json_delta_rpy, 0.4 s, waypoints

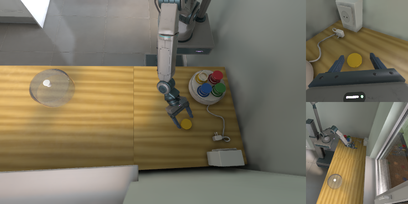R 646 -33 59, 65 50 -58, 61 -79 0, 80. Camera 816 -266 827, -34 8 -94, 4 100 8

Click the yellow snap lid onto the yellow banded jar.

{"arm": {"position": {"x": 7.5, "y": 23.7, "z": -43.2}}}
